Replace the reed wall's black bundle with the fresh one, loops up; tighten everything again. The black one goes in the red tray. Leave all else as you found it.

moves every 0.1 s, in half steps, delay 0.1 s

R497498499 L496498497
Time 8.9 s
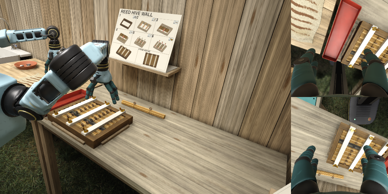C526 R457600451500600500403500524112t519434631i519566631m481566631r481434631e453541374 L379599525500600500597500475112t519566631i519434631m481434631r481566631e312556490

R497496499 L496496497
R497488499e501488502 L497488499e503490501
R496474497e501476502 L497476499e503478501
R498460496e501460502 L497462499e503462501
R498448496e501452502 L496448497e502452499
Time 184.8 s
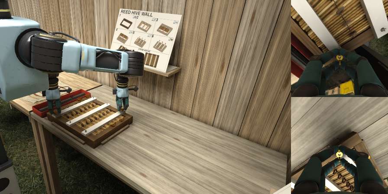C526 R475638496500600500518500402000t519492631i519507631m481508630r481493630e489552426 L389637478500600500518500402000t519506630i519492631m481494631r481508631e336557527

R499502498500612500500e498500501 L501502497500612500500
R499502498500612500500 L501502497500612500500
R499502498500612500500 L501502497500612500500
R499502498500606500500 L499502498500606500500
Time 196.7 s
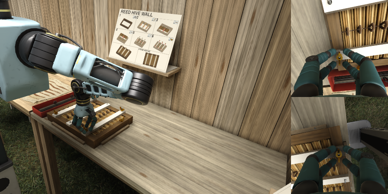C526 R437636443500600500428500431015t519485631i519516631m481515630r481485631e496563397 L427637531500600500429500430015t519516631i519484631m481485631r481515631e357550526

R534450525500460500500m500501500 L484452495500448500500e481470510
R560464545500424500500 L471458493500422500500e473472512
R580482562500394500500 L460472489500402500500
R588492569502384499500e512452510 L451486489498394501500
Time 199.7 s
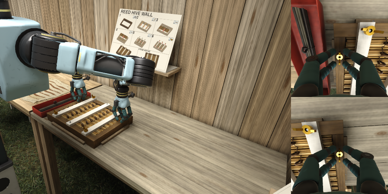C526 R477641474500600500578500437015t519485631i519516631m481516630r481484631e497553407 L406641526500600500580500440015t519516631i519485631m481485631r481515631e338550528

hold
Rt500504500i500495500m500497500r500504500 Lt500494500i500505500m500505500r500494500
hold
Rt500504500 Lt500494500i500505500m500505500r500494500
Rt500504500i500495500m500497500r500504500 Lt500494500i500505500m500505500r500494500
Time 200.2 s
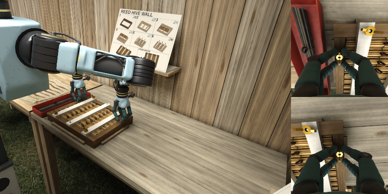C526 R477641474500600500578500437007t519488631i519512631m481513630r481488631e497553407 L406641526500600500580500440005t519510631i519489631m481489631r481510632e338550528

Rt500504500i500495500m500497500r500504500 Lt500494500i500505500m500505500r500494500
Rt500504500m500497500r500504500 Li500505500m500505500
Rm500497500r500504500 Lt500496498i500505498m500505498r500494497
Rt500499500i500501500m500497501r500504500 Lt500492495i500513493m500512494r500487493
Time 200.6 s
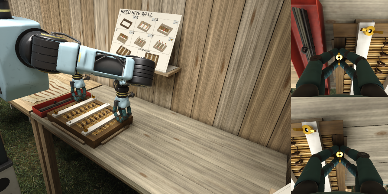C526 R477641474500600501578500437001t519492631i519509632m481511630r481492631e497553407 L406641526500600500580500440000t519507632i519490632m481491632r481508632e338550528

Rm500496501r500502501 Lt499488493i500520489m500519490r500481489
Rt500504498i500494497m500497498r500504498 Lt499487493i500520489m500519489r500480489
R499500498t500509496i500486494m500490494r500511494
Rt500514494i500480490m500483490r500518489 Lt500488494r500481490
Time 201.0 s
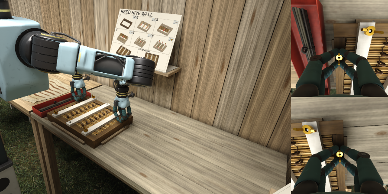C526 R477641474500600500577500437000t519492630i519508631m481509631r481493631e497553407 L406641526500600500580500440000t519506631i519492631m481492631r481506631e338551528

R499496498i500480490m500482491 L499494498t500492496i500513493m500513493r500487493
R499488498r500516491 L499488498
R495472498e504482503 L499474498
R486448496 L503458496m500513494
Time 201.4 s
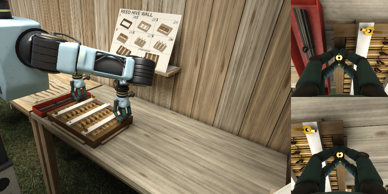C526 R477640474500600501577500437000t519493630i519507631m481509630r481494630e498552407 L406640526500600501580500440000t519506631i519491631m481492631r481507631e338550528

R457444491500506500500m500483492 L520450492500506500500
R414458482500514500500 L550458483500516500500e544482502
R378480474498522501500 L581472473500526500500
R358494471498526501500 L603486468498532501500
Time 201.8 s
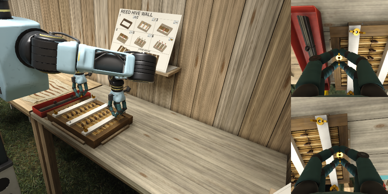C526 R466632472500600501573500432000t519493630i519507631m481509630r481494630e498549408 L413633524500600501575500434000t519506631i519491631m481491631r481507631e343547529

R353500469498528501500 L613494466500534500500
R349500471500530500500 L616498464500534500500t500491496i500516493m500515493r500485493
R348500469500530500500 L612498464502532499500t500490495i500517491m500517491r500483491
R350500468501530502500 L608498464501532497500t500488494i500519490m500519490r500481490
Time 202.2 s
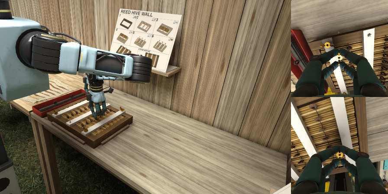C526 R441632467501600500561500420000t519493630i519507631m481509630r481494630e493555417 L433632519499600500561501421000t519506631i519492631m481492631r481506631e362549524

R357500469499526503500 L596500468501528497500
R371500473499522503500 L584502471501522497500
R396504478499514503500 L565506477501514497500
R425514485500508500500 L545514483
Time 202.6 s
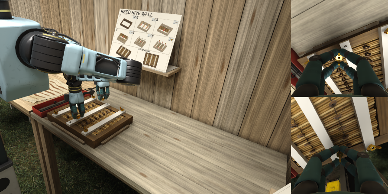C526 R419633462500600500549500413000t519493630i519507631m481509630r481494630e484562428 L448632514499600500549500413000t519506630i519492631m481492631r481506631e376552517

R454518490 L525516491
L512512496
Lt500491496i500516492m500516492r500484492
R497500499501500502500t499512494m500484492r500515492 Lt500493497i500513494m500513494r500487494
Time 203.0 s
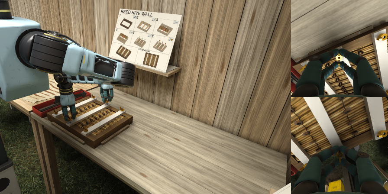C526 R413635461501600500548500412000t519493630i519507631m481509630r481494630e481565431 L451635513500600500548500412000t519506630i519492631m481492631r481506631e379554514

R499500498
hold
hold
hold
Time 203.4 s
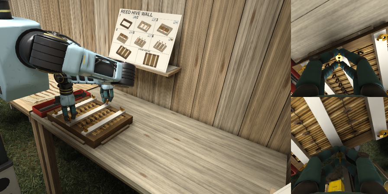C526 R413635461500600500548500412000t519493630i519507631m481509630r481494630e481565430 L451635513500600500548500412000t519506631i519492631m481492631r481507631e379554514

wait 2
R500502500 L499502498
R500504500 L499504498
R500506500i500480489r500515493 L499506498
R499508498 L500506500
R497508499 L500508500
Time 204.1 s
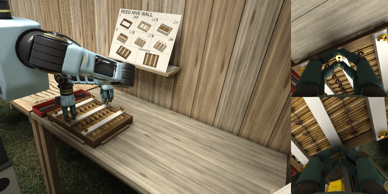C526 R413636461500600500548500412000t519493630i519507631m481509630r481494630e481565430 L452636513500600500548500412000t519506631i519492631m481492631r481507631e379554513

R497508499 L497508499
R497508499 L497508499
R499508498500506500500e499498503 L497506499500506500500
R499506498500536500500 L497504499500538500500
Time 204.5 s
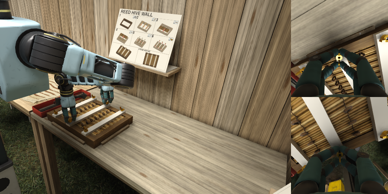C526 R413638461500600500548500412000t519493630i519507631m481509630r481494630e481566430 L452637513500600500548500412000t519506631i519491631m481492631r481507631e380555513

R499502498500572500500 L496502497500572500500
R499502498500598500500 L496502497500598500500t500492496i500514493m500515493r500486492
R499502498500610500500 L496500497500608500500t500491496i500516492m500516492r500484491
R499502498500612500500 L496500497500612500500t500489495i500518491m500518491r500482490
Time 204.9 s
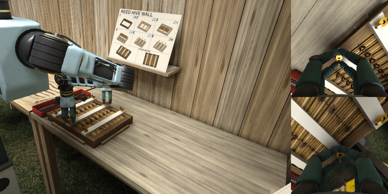C526 R413638461500600500502500400000t519493630i519507631m481509630r481494630e480569427 L451638513500600500502500400000t519506630i519491631m481492631r481506631e380555513

R499502498500614500500 L496500497500612500500i500519490m500519490r500481490
R497502499500612500500 L496500497500612500500
R497502499500606500500 L497500499498606501500
R497502499500576500500 L497500499498576501500
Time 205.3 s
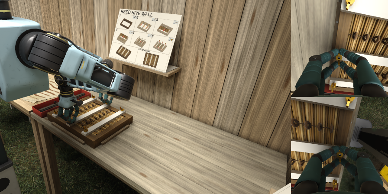C526 R413638461500600500442500419000t519493630i519507631m481509630r481494630e479576423 L451638513500600501441500419000t519506630i519491631m481492631r481506631e380555513

R497502499500542500500
hold
hold
hold
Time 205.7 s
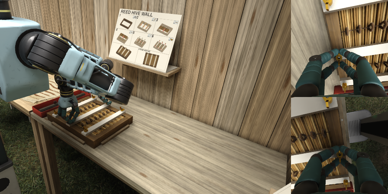C526 R413638461500600500428500431000t519493630i519507631m481509630r481494631e478578422 L451638513500600500428500431000t519506631i519491631m481492631r481506631e380555513

Rt500510496i500484492m500488495r500511495 Lt499492497i500515493m500515493r500486493
Rt500503499i500495498m500496499r500504499 Lt500497499i500505498m500505498r500495498
Rt500499500i500501500m500501500r500499500 Lt500501500i500499500m500499500r500501500
Rt500497500i500503500m500503500r500497500 Lt500503500i500497500m500497500r500503500
Rt500495500i500505500m500505500r500495500 Lt500505500i500495500m500495500r500505500
Rt500493500i500507500m500507500r500492500 Lt500509500i500493500m500493500r500508500
Rm500505500 Lt500507500
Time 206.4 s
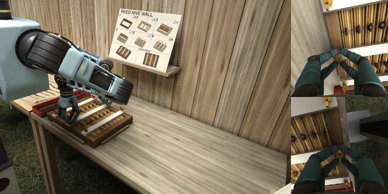C526 R413638461500600500428500431008t519488631i519512631m481514631r481489631e478578422 L451638513500600500428500431009t519511631i519486631m481487631r481511631e380555513

Rm500502500 Li500498500m500498500r500504500
R499496498i500501500 L497496499
R499482498500492500500 L497480499500492500500
R497466499500478500500 L497464499500478500500
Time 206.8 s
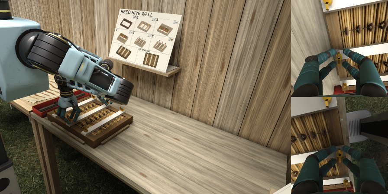C526 R413637461500600500428500430015t519484631i519516631m481516631r481485631e478577422 L451637513500600500429500430015t519516631i519484631m481484631r481515631e380554513

R497458499500450500500 L499458498500450500500
R496460500500424500500 L497460499500424500500
R497466499499404498500 L499464498500404500500
R497470499499404498500 L498470501500404500500
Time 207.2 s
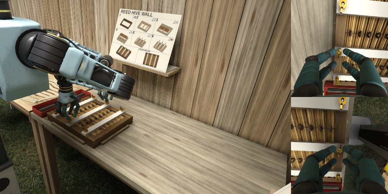C526 R413630461500600500459500409015t519484631i519515631m481516631r481484631e480572425 L451630513500600500459500409015t519516631i519484631m481485631r481515631e378551515

R497478499500430500500 L497480499500430500500
hold
R499496498500488500500 L499494498
hold
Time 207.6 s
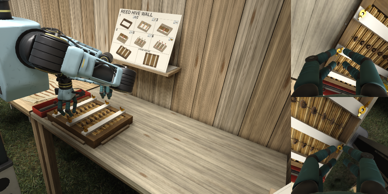C526 R413628461500600500489500401015t519484631i519515631m481516631r481484631e481568427 L451628513500600500489500401015t519516631i519484631m481485631r481515631e378550516

L499498498
hold
Lt500497501i500500501m500500501r500500501
Lt500486501i500504502m500504502r500497502
Lt500468497i500504507m500503507r500497506
Lt499454487i500500508m500500508r500496507
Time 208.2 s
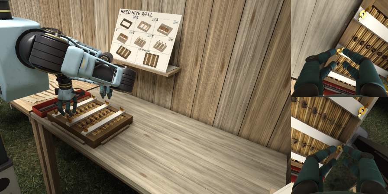C526 R413628461500600500489500401015t519484631i519515631m481516631r481484631e481569427 L451628513500600500489500401007t519508632i519485632m481486632r481514632e378550516

Lt499462485i500504506m500503506r500496506
Li500507502m500504502
Li500511500
Lt499489491i500509500
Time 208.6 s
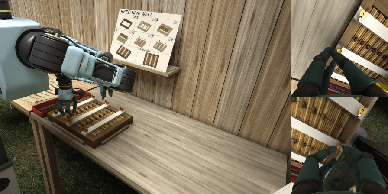C526 R413628461500600500489500401015t519484631i519515631m481516631r481484631e481569427 L451628513500600500489500401000t518481629i519470641m481488639r481511639e378550516

Lt497496496i500516495m500505495r500494495
Lt490507500i500521483m500500484r500500483
Lt487515502i500515473m500497471r500500471
Lt487518502i500511468m500496473r500505470
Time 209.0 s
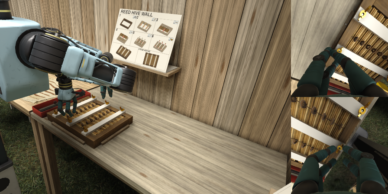C526 R413628461500600500489500401015t519484631i519515631m481516631r481484631e481569427 L451628513500600500489500401000t513485630i519477637m481492632r481507632e378550516

Lt492510500i500506475m500496481r500506478
Lt495507500m500497492r500505489
Lm500496497
Lt499502501i500500497m500499497
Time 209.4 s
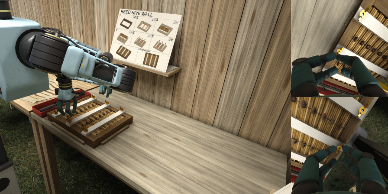C526 R413628461500600500489500401015t519484631i519515631m481516631r481484631e481569427 L451628513500600500489500401000t502499631i519486609m481488609r481512606e378550516

Rt500503501i500500501m500499501r500500501 Li500501498m500500497
Rt500514501i500496502m500499504r500504502
Rt500532497i500501507m500499507r500504507 Lt499498500
Rt500546487i500496507m500495508r500500508 Lt499499500m500500499
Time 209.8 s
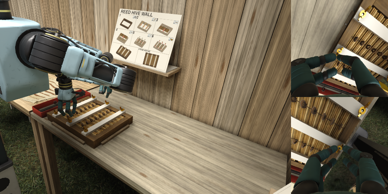C526 R413628461500600500489500401001t519497632i519514634m481516634r481486634e481569427 L451628513500600500489500401000t502501632i519486606m481488606r481513606e378550516

Rt500537486i500496506m500495505r500504506 Li500501499
Ri500491502r500504502
Rt500520485i500486500m500496500
Rt499513490i500489500m500497499
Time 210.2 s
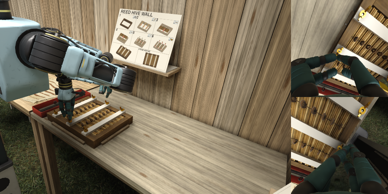C526 R413628461500600500489500401000t519519629i519529641m481511639r481489639e481569427 L451628513500600500489500401000t501500632i519487606m481488605r481513606e378550516

Rt497504495i500482495m500495495r500503495
Rt489494499i500483483m500499485r500500484
Rt485485501i500482470m500502472r500497471
Rt486485501i500491471m500506471r500496473
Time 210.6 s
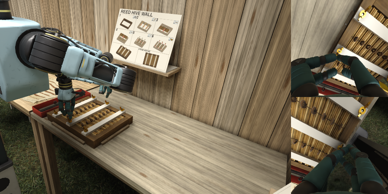C526 R413628461500600500489500401000t510512629i519520632m481507628r481491627e481569427 L451628513500600500489500401000t501500632i519487606m481488605r481513606e378550516

Rt493490500r500496481
Rt496494500i500497486
Rt498498500i500501493m500502495r500496497
Rt499499501i500500495r500499497
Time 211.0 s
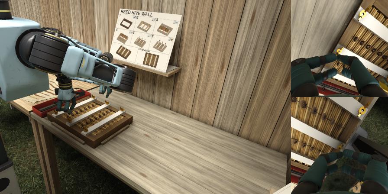C526 R413628461500600500489500401000t503501631i519513608m481512606r481488609e481569427 L451628513500600500489500401000t501500632i519487605m481488605r481513606e378550516

R502502504500482500500t499501500r500500497 L495500494500482500500
R509506509500450500500t499501500i500500499 L486504487500450500500
R514512513500420500500i500499499 L481510481501420502500
R515518515500404500500e510468511 L481518481501404502500
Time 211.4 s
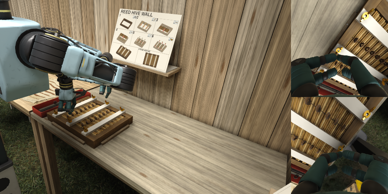C526 R414629462500600500511500401000t502501631i519514606m481512605r481488606e482566428 L450629512500600500511500401000t501500632i519487605m481488605r481513606e377550516

R513524511500400500500t499500501e507468512 L483524484500398500500
R508528507500398500500t499499501 L487528489500398500500
R505530504502408499500 L491532491500406500500
R501534502502422499500 L495536494500424500500
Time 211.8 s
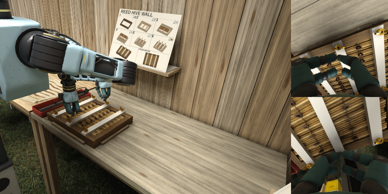C526 R416634464500600500564500423000t501500632i519513606m481512605r481488606e482562431 L448633510500600500565500424000t501500632i519487605m481488605r481513606e376552516

R503528494500446500500 L495530503502448499500
R507518483 L489518513500472500500
R506506468 L491506530
R498500454 L499500541500496500500
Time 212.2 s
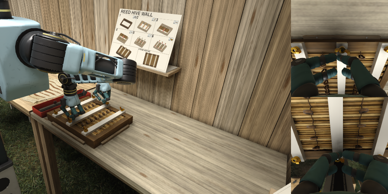C526 R417637462500600500581500441000t501500632i519513606m481512605r481488606e483561430 L447637512500600500581500441000t501500632i519487605m481488605r481513606e375555516

R482500453 L516500544
R463500463500500500500 L536500533t500499500
R450502486 L548500513
R447500512 L551502485
